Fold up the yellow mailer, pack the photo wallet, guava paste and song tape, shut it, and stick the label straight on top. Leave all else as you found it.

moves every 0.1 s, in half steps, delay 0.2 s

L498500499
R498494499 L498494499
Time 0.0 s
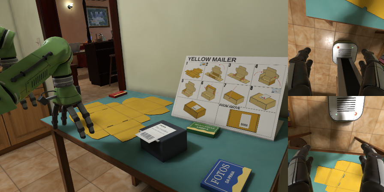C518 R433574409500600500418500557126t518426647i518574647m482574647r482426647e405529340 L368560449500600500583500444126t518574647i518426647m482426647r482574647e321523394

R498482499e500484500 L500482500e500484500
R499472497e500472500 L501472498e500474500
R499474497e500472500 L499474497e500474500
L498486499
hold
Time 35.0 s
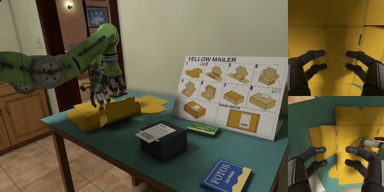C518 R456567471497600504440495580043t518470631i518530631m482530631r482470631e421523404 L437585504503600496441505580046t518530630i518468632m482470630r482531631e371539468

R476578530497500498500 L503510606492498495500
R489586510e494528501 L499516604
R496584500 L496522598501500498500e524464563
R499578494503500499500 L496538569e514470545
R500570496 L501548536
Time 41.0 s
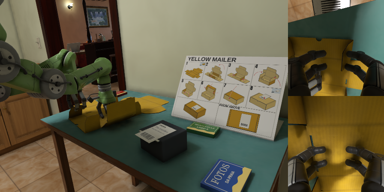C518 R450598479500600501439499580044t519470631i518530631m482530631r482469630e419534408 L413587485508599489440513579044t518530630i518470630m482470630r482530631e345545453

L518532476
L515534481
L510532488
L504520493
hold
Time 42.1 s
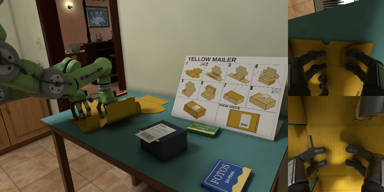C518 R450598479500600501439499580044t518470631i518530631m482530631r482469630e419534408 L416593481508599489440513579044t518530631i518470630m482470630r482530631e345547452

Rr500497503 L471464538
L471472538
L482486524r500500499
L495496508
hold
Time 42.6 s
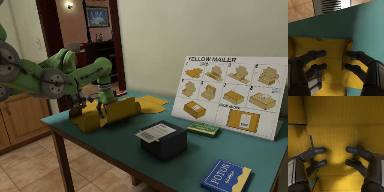C518 R450598479500600501439500580044t518470631i518530631m482531631r482470631e419534408 L410584489509599489440514579044t518530631i518470630m482470630r482530631e345544453

hold
hold
Ri500504502
hold
Rm500500501r500497502 L503500499
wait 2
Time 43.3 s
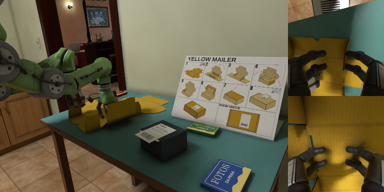C518 R450598479500600501439500580044t518470631i518530631m482531631r482470631e419534408 L410584489508599489440514579044t518530631i518470630m482470630r482530631e345544453

Rr500498502
hold
L494486506
L485460519
L477456542
Ri500503502 L477476569
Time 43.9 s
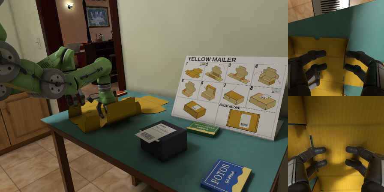C518 R450598479500600501439500580044t518470631i518530631m482531631r482470631e419534408 L408579493509599489440514579044t518530631i518470630m482470630r482530630e345542454

L480498587
L483510601
Rm500499500 L487518606
L490524603
L493522588
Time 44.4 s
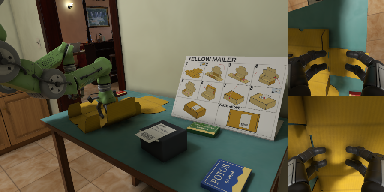C518 R450598479500600501439500580044t518470631i518530631m482530631r482470631e419534408 L403580518508599488440515579044t518530631i518470630m482470630r482530630e352539465

L495516563
L497508534
Rr500499502 L500502512
hold
hold
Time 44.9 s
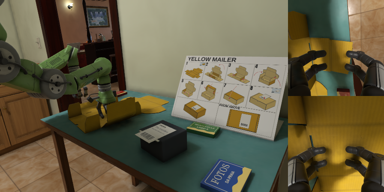C518 R450598479500600501439500580044t518470631i518530630m482530630r482469630e419534408 L402583530508599488440514579044t518530631i518470630m482470630r482530630e356538474

hold
L502506508
L502514518
Ri500503503 L506524535
Rm500499501 L508536546
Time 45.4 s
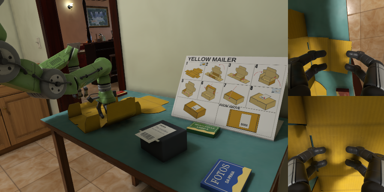C518 R450598479500600501439500580044t518470631i518530630m482530630r482469630e419534408 L402585532508599489440514579044t518530631i518470630m482470630r482530630e357538475

L510546540
L507550526
R500514493r500500502 L508538505
L510522488
L509510487
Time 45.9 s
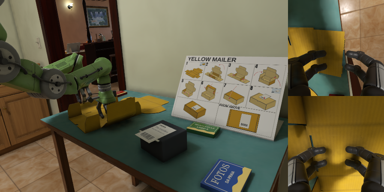C518 R450598479500600501439500580044t518470631i518530631m482530631r482469631e419534408 L404596540508599488440514579044t518530631i518470630m482470630r482530630e360539482

L505502492
Ri500504502m500500501 L503494495t500499500
L502486497
Rm500501500 L503478495r500498500
Rr500501502 L507470490t500498499
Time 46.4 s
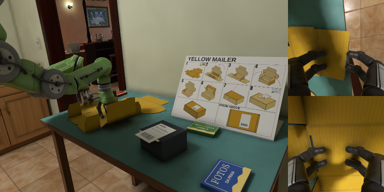C518 R450598479500600501439500580044t518470631i518530631m482530631r482469631e419534408 L405596539508599489440514579045t518531631i518470630m482470630r482531631e359539480

L513458484
L518448476r500497500
L527440465t500497499
L534438455
L537452450r500497499
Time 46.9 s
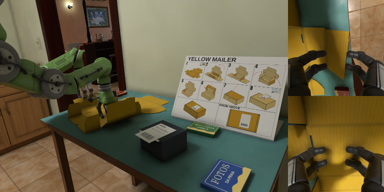C518 R450598479501600500439500580044t518470631i518530630m482530631r482470631e419534408 L410582533509599490440513579045t518531630i518470630m482470630r482531631e361537479

L538470448t500497500r500497499
L540486450
L536496452
Ri500503503m500499501 L529502462
Rr500500502 L519512474t500500501r500500501
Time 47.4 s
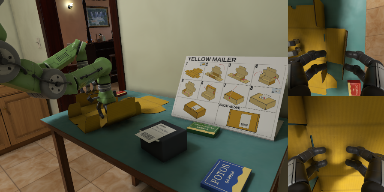C518 R450598479500600501439500580045t518470631i518531630m482531631r482470631e419534408 L419576521508599490440513579042t518528630i518470630m482470630r482528630e363536474

L500532500r500501500
Rm500499500 L484550521r500502500
L479554529
Ri500502502 L478554526t500500499
L484554521
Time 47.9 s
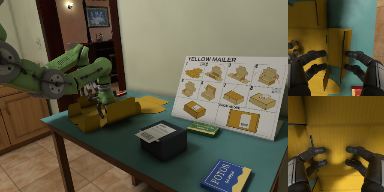C518 R450598479500600501439500580044t518470631i518531631m482530631r482470631e419534408 L418586522508599489440514579043t518529631i518470630m482470630r482530630e362539474

L491554511t500500499
L498540503
Rr500500501 L501522498
L502506497
L500496496
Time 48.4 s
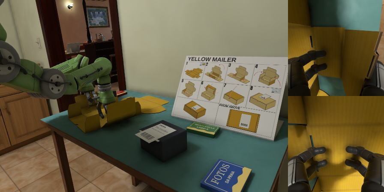C518 R450598479500600501439500580044t518470631i518530631m482530631r482470631e419534408 L416597525508599489440514579044t518530630i518470630m482470630r482530630e361542474

L502482494
L505468492t500500501r500499500
L510458485
L516452479
L523450472r500498500
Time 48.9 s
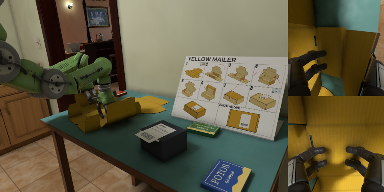C518 R450598479500600501439500580044t518470631i518530630m482530630r482469630e419534408 L417591523508599489440514579045t518531631i518470630m482470630r482531631e361541473

Rm500501501 L527452465
L532462459t500498499
L534472455
L534484455r500497499
Rr500501502 L527494462t500498500
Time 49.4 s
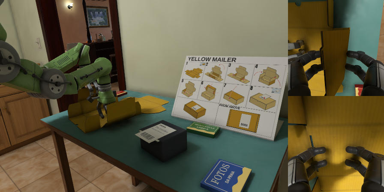C518 R450598479500600501439500580044t518470631i518530630m482530630r482470630e419534408 L424579515508599490440513579045t518531630i518470630m482470630r482531631e364538471

L503504495r500497500
Ri500502503 L477512528
L463520545t500501502
R499512494 L462518547
R499498494 L469488540t500501502
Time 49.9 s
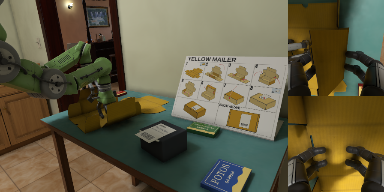C518 R450598479500600501439499580045t518470630i518531631m482530631r482470631e419534408 L423580516508599489440513579042t518528630i518470630m482470630r482529631e364538472

R498478496m500501500 L476452530t500501500r500501500
R489446510m500500499r500499500 L485424516
R480422523i500499498r500500498 L493412503
R478434524i500498498 L497426498r500501500
R483458520i500498498r500500499 L499452497
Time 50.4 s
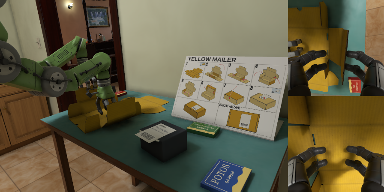C518 R448586482500600500440500580045t518470630i518531632m482530630r482470631e419530410 L418565523509599489440514579044t518530631i518470630m482470630r482529631e363531475

R492482509 L501478498
hold
hold
R499498497
hold
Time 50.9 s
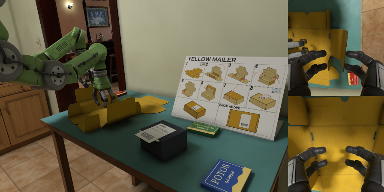C518 R446583484500600500439500580044t518470630i518530631m482530630r482470630e419528412 L418561523508599489440514579044t518530631i518470630m482470630r482530631e364525476

hold
L497498498
R500498496 L497498498
L498498496
R499500497
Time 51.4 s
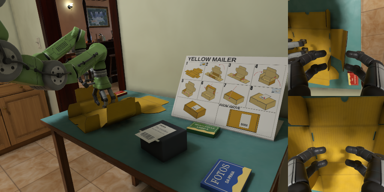C518 R446582484500600500439500580044t518470630i518530631m482530630r482470630e419528412 L417561523508599489440514579044t518530631i518470630m482470630r482530631e364525476

hold
hold
Lt500502502i500498502m500498502r500502502
Lt500510509i500489510m500489510r500511510
Lt500523515i500473516m500473516r500527516
Lt500536513i500468513m500468513r500532513
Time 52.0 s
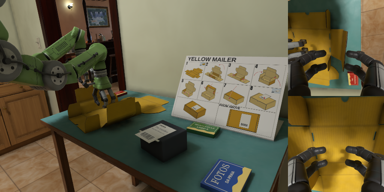C518 R446582484500600500439500580044t518470630i518530631m482530630r482470630e419528412 L417561523508599489440514579059t518537638i518462638m482462638r482538638e364525476

Li500474506m500474506r500526506
Lt500517500i500482500m500482500r500518500
Lt500508499
hold
Lm500499500
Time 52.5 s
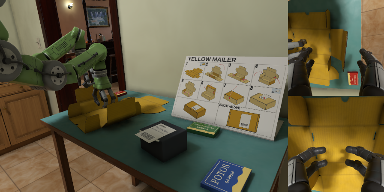C518 R446582484500600500439500580044t518470630i518530631m482530630r482470630e419528412 L417561523508599489440514579126t518572647i518427647m482427647r482573647e364525476

Rt500498502i500502502m500502502r500498502
Rt500490509i500511510m500511510r500489510
Rt500477515i500527515m500527516r500473516
Rt500463513i500532513m500532513r500468513
Rt500472507i500526506m500526506r500474506
Rt500483500i500518500m500517500r500482500
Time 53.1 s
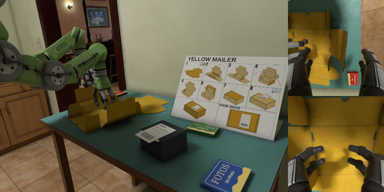C518 R446583484500600500439500580096t518445646i518556646m482557646r482444646e419528412 L417561523508599489440514579126t519574647i518426646m482426646r482574647e364525476

Rt500493499i500509499
Rm500504500
hold
Rt500503500i500498500m500497500r500502500 Lt500498500i500503500m500502500r500498500
R493498496t500510500i500492500m500491500r500508500 L497496491t500492500i500508500m500508500r500492500
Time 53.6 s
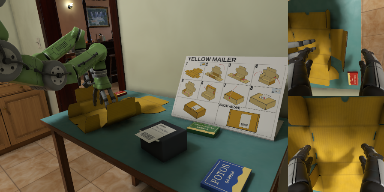C518 R446582484500600500439500580126t518426647i518574646m482574647r482426646e419528412 L417561523508599489440514579126t519574647i518426646m482426646r482574647e364525476

R485498493t500512500i500488500m500489500r500513500 L490494482502500501500t500488500i500513500m500512500r500488500
R482498491t500510500i500488500m500489500r500512500 L485494469503500502500t500489500i500512500m500512500r500489500
R479500489t500507500i500489500m500489500r500512500 L481492459505500503500t500492500i500512500m500511500r500489500
R474502488t500505500i500488500m500489500r500512500 L478490450507500504500t500495500i500512500m500511500r500489500
R468506487t500505500i500489500m500490500r500510500 L473492442507500507500t500495500i500512500m500511500r500489500
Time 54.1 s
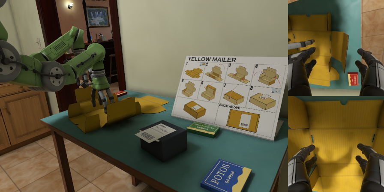C518 R443582483500600500440500580104t518440647i518560647m482560647r482440647e417529410 L415560518507599491440512579104t518561647i518440647m482440647r482561647e360525470

R467512488t500505500i500495500m500496500r500505500 L471492438507500507500t500494500i500512500m500511500r500489500
R473516490t500507500i500497500m500496500r500503500 L471494438506500506500t500493500i500512500m500512500r500489500
R484520492t500502500i500490500m500490500r500511500 L475512446506500506500t500492500i500512500m500512500r500489500e464492460
R492524495t500498500i500499500m500500499r500501500 L483532456504500505500t500491500i500512500m500512500r500488500e467502467
R497524498t500502500i500501500m500501500e498506499 L493546467t500491500i500512500m500512500r500488500e478518479
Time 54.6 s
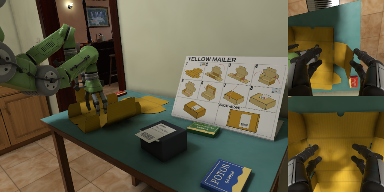C518 R435585480500600500440500580083t518449647i518549647m482549647r482452647e414531407 L407558503503600498439503580076t518551647i518459647m482457647r482544647e350524457

R498524499m500503500e500500500 L497556475501500503500t500491500i500511500m500512500r500488500e485528486
R498522499t500504499 L501556484t500490500i500505500m500505500r500495500
R499522497 L502556489t500488500i500504500m500505500r500494500
R499516497 L502546494t500488500
R501514498 L499538497t500493498i500512497m500513497r500487497
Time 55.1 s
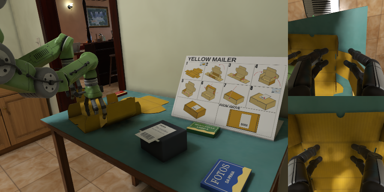C518 R435593480500600499439500580079t518452646i518547647m482548647r482452647e413533406 L406574496500600500439500579044t518533647i518474647m482472647r482528647e346531453

R499514497 L499532497t500498500i500501500m500501500r500499500
R499518497i500501500 L498530499t500498500
L502524501i500495501r500504501
R500518496i500502500 L502522501
Rm500502500 L502514501
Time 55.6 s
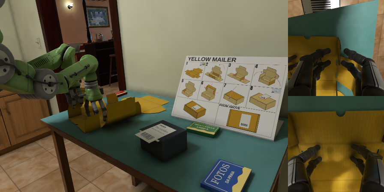C518 R435594480500600501439499580078t518452646i518546646m482547646r482451646e413533406 L406583496500600500439500580033t518525647i518476646m482476647r482524647e345535453

Ri500503500
hold
Ri500503501r500502501
Ri500504501
R500518496m500503501r500502502
hold
Ri500504501 L502502504
Ri500504501
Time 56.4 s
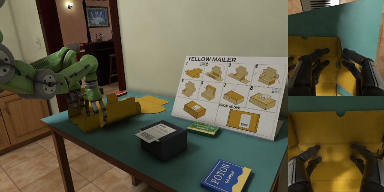C518 R435594480500600501440500580079t518452646i518547646m482547647r482452646e413533406 L406584496500600500439500580034t518525647i518475646m482475647r482525647e345536453

hold
Ri500505501 L502500501
Rm500503500
Rr500502501 Lt500488500i500511500
Rm500503500 Lt500477496i500518494
Ri500506500 Lt500476494i500518493
Rm500501500 Lt500483494i500518492
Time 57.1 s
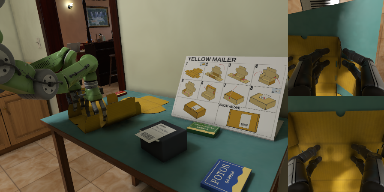C518 R435594480500600501440500580079t518452646i518547647m482549647r482452647e413533406 L406585496500600500439500580021t518518647i518481646m482475647r482525647e345536453

Lt500484493i500517491
Ri500507500 Lt500480490
Rm500500499
Rm500499500 Lt500482490i500518490
Lt500484491i500520490
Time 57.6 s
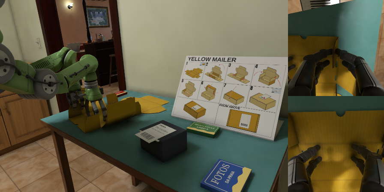C518 R435594480500600501440500580079t518452646i518547646m482550647r482452647e413533406 L406585496500600500439500580000t518502644i518488643m482475647r482525647e345536453

Rm500499500
Rm500499500
Ri500508501
Rm500498500
Rr500503501 L502500501
Rm500499500 L503496507
Ri500509500 L506494513500502500500
L511490516
L518486516
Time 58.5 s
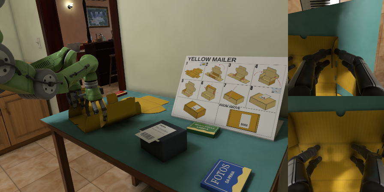C518 R435594480500600501440500580079t518452646i518547647m482548646r482452647e414533406 L407584497500600500440500580000t519501644i518488643m482475647r482525647e346536454

L526486519
L533488523
Rr500502501 L536488526
L538492527
Ri500505500 L538500529
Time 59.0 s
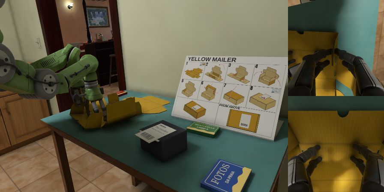C518 R435594481501600501440500580082t518452646i518550647m482548646r482452647e414533406 L412581502500600500440500580000t519501644i518488643m482475647r482525647e353534459

L538508529
Ri500504500 L536514526
L531518522
Ri500503500r500501500 L524520518
L519520515
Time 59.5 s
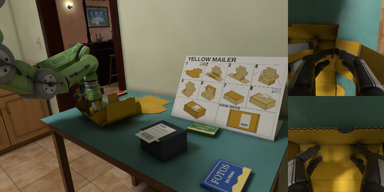C518 R435594481501600501441500581082t518452646i518550646m482548646r482453647e414533406 L422583509499600500440500580000t519501644i518487643m482475647r482525647e361533465

Ri500502501 L512514508
Rm500501500r500501501
hold
Ri500501501
Lt500489494i500515493
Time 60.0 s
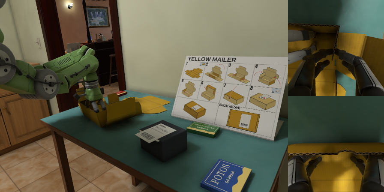C518 R435594481500600501441499580082t518452646i518550646m482548646r482452646e414533406 L425585511500600500440500580000t519501644i518487643m482475647r482525647e364534467

Ri500501501 Lt500497498i500505498
R495516492i500500501 L503504502t500501500i500499500r500501500
R498504496r500501502 L514502511t500501500i500499500m500498500r500502500
R504494505 L529500521t500502500i500499500m500497500r500503500
R527486525i500499500r500500501 L547498535t500502500i500498500m500496500r500503500
R553482544i500498500 L562496545t500511501i500492501m500494500r500506500
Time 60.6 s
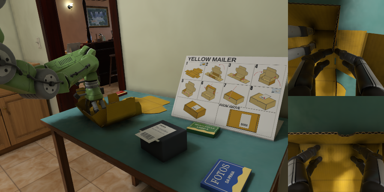C518 R436593481500600500440500580082t518452646i518550647m482548646r482452648e414533407 L428586514500600500440500580001t519503644i518485643m482474647r482526647e367533469

R566488552500500500500i500498499r500500499 L568496549t500519502i500489502m500493500r500507500
R569498552 L565496547t500517502i500491502m500497500r500504500
R552510538r500499499 L548494536t500511501i500496502m500501500r500500499
R533518523 L531494522m500503500r500497500
R515520507 L513496509m500504500r500496500
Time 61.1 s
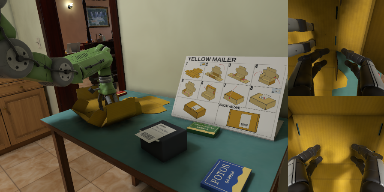C518 R452593495499600499440501580080t518452646i518548646m482548646r482452647e423526422 L445585527499600499440500580033t519524646i518474646m482468647r482532646e382525480

R501518498 Lm500504499r500495500
R499520494 Lm500505500r500495500
Rm500500501
Ri500501501r500501501
hold
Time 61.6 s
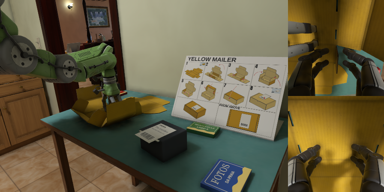C518 R453594496500600501440500580079t518452646i518547646m482548646r482451646e425525424 L446584527500600500440500580034t519525646i518475646m482474647r482526647e384524482

Rr500502501
hold
R499512494 L504500500
R499502494 L513500501500504500500
R502500494497502501500i500501501r500502501 L513500501
R505504496500504500500 L506498499
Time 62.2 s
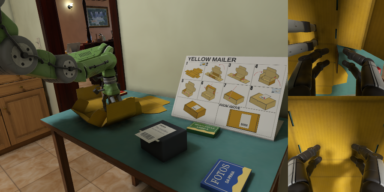C518 R454594496500600500440500580080t518452646i518548647m482549647r482452647e425525424 L448585528500600500442500581034t519525646i518475646m482475647r482525647e385523482

R505510496500504500500
R502516494
R500520496r500500501
Rr500499501
Ri500499500
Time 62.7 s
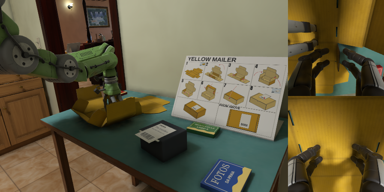C518 R455594496500600501442500581081t518452646i518549647m482548647r482453647e425525425 L448584528500600500442500581034t519525646i518475646m482475647r482525647e386523482

hold
R500520493r500499501
hold
Lm500511500r500489500
Rr500499501 Lm500519494r500481494
Ri500499500m500500499 Lm500519493r500482493
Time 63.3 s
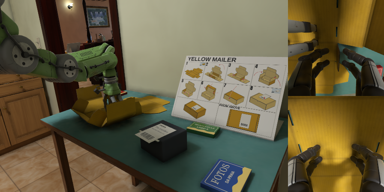C518 R455594496500600501442500581081t518452646i518549647m482548647r482453646e425525425 L448585528500600500442500581034t519525646i518475646m482477647r482523647e386523482

Lm500518492r500482492
Rr500498501 Lm500517490r500483490
Ri500498501 Lm500516490r500484490
Rm500500501 Lm500516490
Lm500516491r500484491
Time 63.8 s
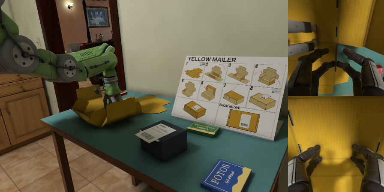C518 R454594496500600500442500581080t518452646i518548646m482548646r482452646e425525425 L448585528500600500442500581034t519525646i518475646m482494641r482507641e386523482

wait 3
Ri500498501r500498501
hold
hold
L499494497
L495492492
L490488489
L484484487
